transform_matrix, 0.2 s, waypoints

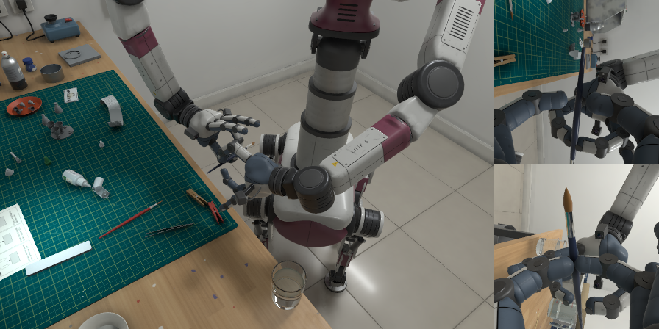R 393 -205 159, 46 87 -18, -6 23 97, 0, tips 0 -12 129, 23 80 145, 0 6 131, -23 80 145. L 451 -238 165, -36 -90 -23, -24 -14 96, 16, tips 0 18 128, 23 -102 130, 0 -16 130, -23 -102 130. Camera 1047 -59 756, -71 -14 -69, -20 98 1
right matrix: -0.884 -0.062 0.463 0.393 0.438 0.231 0.869 -0.205 -0.161 0.971 -0.177 0.159; gripper: 0.000; thumb: 0.000 -0.012 0.129; index: 0.023 0.080 0.145; middle: 0.000 0.006 0.131; ring: -0.023 0.080 0.145
left matrix: 0.900 -0.244 -0.361 0.451 -0.401 -0.142 -0.905 -0.238 0.170 0.959 -0.226 0.165; gripper: 0.016; thumb: 0.000 0.018 0.128; index: 0.023 -0.102 0.130; middle: 0.000 -0.016 0.130; ring: -0.023 -0.102 0.130

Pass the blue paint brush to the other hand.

right matrix: -0.884 -0.062 0.463 0.393 0.439 0.231 0.869 -0.205 -0.161 0.971 -0.177 0.159; thumb: 0.000 -0.006 0.125; index: 0.023 0.081 0.144; middle: 0.000 -0.003 0.125; ring: -0.023 0.081 0.144
left matrix: 0.900 -0.246 -0.360 0.451 -0.401 -0.143 -0.905 -0.239 0.171 0.959 -0.227 0.165; thumb: 0.000 0.018 0.129; index: 0.023 -0.102 0.129; ring: -0.023 -0.102 0.129
